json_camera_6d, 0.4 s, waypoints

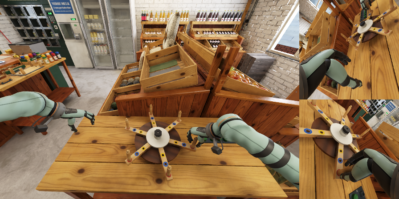R 209 204 519, 4 83 56, -63 -41 66, 22, tips 12 20 106, 18 54 105, 3 55 105. L -298 121 500, 0 79 61, -78 38 -49, 58, tips 13 -3 105, 18 -75 105, 3 -75 105. Base. Head 1 32. Camera 1412, 0 -79 -61
{"right": {"position": [0.209, 0.204, 0.519], "rotation": [-0.774, 0.379, -0.507, -0.632, -0.412, 0.657], "gripper": 0.022, "thumb": [0.012, 0.020, 0.106], "index": [0.018, 0.054, 0.105], "middle": [0.003, 0.055, 0.105]}, "left": {"position": [-0.298, 0.121, 0.500], "rotation": [0.624, 0.476, -0.619, -0.781, 0.384, -0.493], "gripper": 0.058, "thumb": [0.013, -0.003, 0.105], "index": [0.018, -0.075, 0.105], "middle": [0.003, -0.075, 0.105]}, "base": [0.000, 0.000, 0.000], "head": [0.013, 0.558]}

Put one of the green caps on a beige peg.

{"right": {"position": [0.220, 0.152, 0.490], "rotation": [-0.774, 0.384, -0.504, -0.632, -0.417, 0.653], "gripper": 0.035, "thumb": [0.013, 0.015, 0.105], "index": [0.018, 0.064, 0.105], "middle": [0.003, 0.063, 0.105]}, "left": {"position": [-0.298, 0.121, 0.500], "rotation": [0.624, 0.476, -0.619, -0.781, 0.383, -0.493], "gripper": 0.059, "thumb": [0.013, -0.004, 0.105], "index": [0.017, -0.075, 0.105], "middle": [0.003, -0.074, 0.106]}, "base": [0.000, 0.000, 0.000], "head": [0.013, 0.558]}
